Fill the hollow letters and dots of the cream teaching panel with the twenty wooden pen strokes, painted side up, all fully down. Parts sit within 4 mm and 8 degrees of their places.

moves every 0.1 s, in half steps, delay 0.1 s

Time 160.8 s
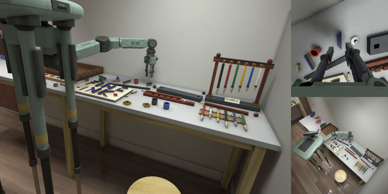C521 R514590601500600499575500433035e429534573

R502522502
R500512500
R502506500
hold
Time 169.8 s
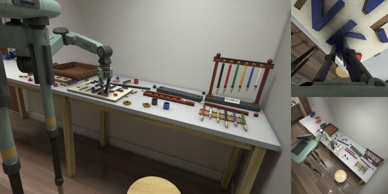C521 R442600520500600500588500548017e363525562

R500510500
R500512500
R500508500
R500504500
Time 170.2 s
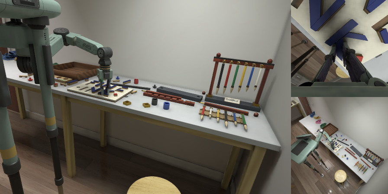C521 R443602520500600500588500548017e364526562

hold
hold
R500502500500502500510
R500502500500502500506
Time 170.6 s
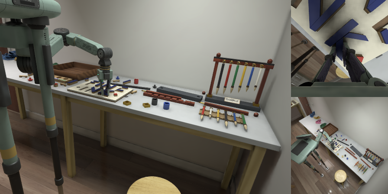C521 R443603520500600500588500548017e364526562

R500500500500500500500
hold
R500492500
R500480500
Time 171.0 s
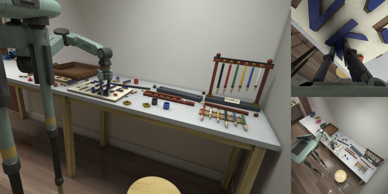C521 R443603520500600500588500548024e364526562

R495458503500504500500
R486432509500512500500e471482494
R466428528500518500513e442488494
R439444549500524500500e409502494
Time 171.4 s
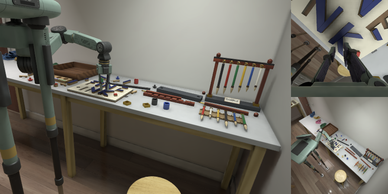C521 R441592522500600500590500543024e361523561

R418470563500526500500
R407488567500528500500
R403498566500528502500
R399500563500528502500
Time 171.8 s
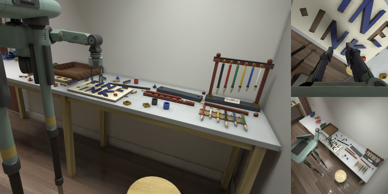C521 R423586534501600500597499525037e339525559

R401502557500526502500e388540461
R396502552500526500500e391548451
R395502546502526502500e397542444
R394500542502526502500e401538435
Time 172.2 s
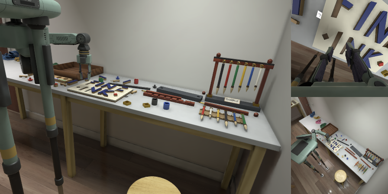C521 R402586546501600500600499506037e314534550

R391500535500528502500e404516419
R388500528500528502500e412502409
R385500522502526502500e417492397
R389500516502526500500e430492394
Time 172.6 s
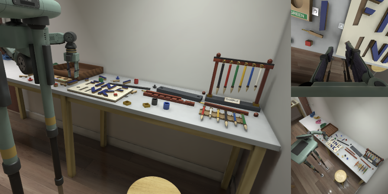C521 R378586553500600500599499486037e294539533

R389502514500526502500e437504397
R387506512500526502500e448496394
R406516510500524502500e459502410
R434532505500518502500e475516442
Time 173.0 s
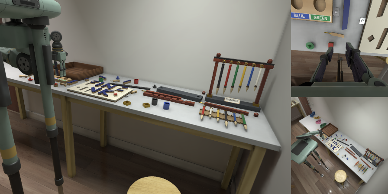C521 R354587556500600500595500468037e280539510

R467540503500510502500
R487534502
R498522500
R500512500
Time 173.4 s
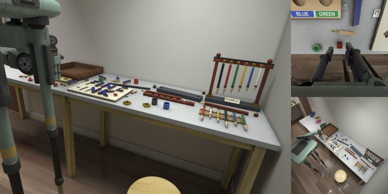C521 R348594556500600500592500462037e276543502

R500506500
R500504500
hold
hold
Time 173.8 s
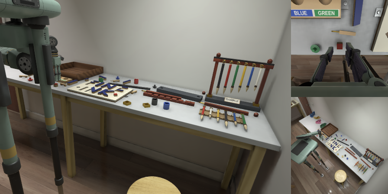C521 R348595556500600500592500462037e276544502

hold
R500510498
R500522498
R500532498500502498500
R500534498
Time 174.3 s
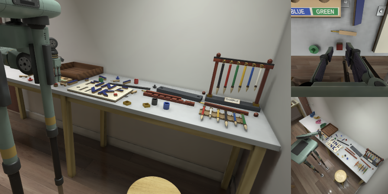C521 R348598556500600500592500462037e276545502

R500530498
R500522500
R500512500
hold
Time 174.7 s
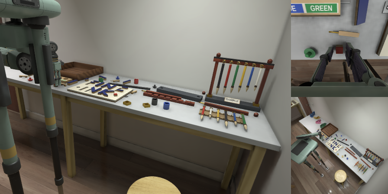C521 R348604555500600500592500461037e276548501

hold
R502500500500500500463
hold
R500500500
hold
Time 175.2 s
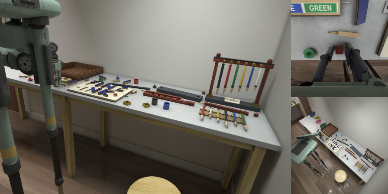C521 R348604555500600500592500461033e276548501

hold
hold
hold
hold
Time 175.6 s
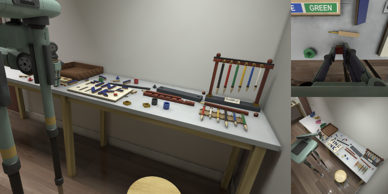C521 R348604555500600500592500461020e276548501

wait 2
R500488500
R500470500500498500500
R500444500500494500500
R506426501500486500500
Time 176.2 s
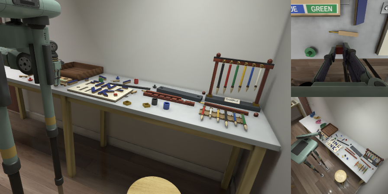C521 R348602555500600500592500462020e276547501

R524422501500476500500
R545430501500468500500
R567452501498462500500
R584472501498460500500
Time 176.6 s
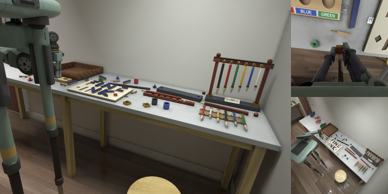C521 R353586556500600501597500477020e278537505

R593490496500460500500
R592498490500462500500e550458567
R591502484500462498500e554464564
R588508481500462498500e557470563
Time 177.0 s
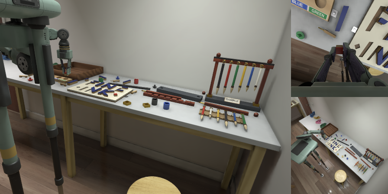C521 R371583555499600500600501505020e288525520

R578524479500462498500e550500565
R568540479500464498500e545516562
R539554488500474498500e529520540
R515556495500486500500e512520523
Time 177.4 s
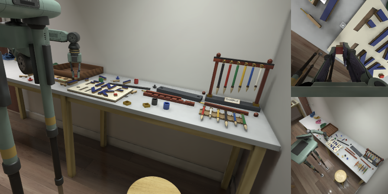C521 R388588551500600500595500532020e299523533

R502546498500494498500e502518509
R500530500
R500516500
R500510500
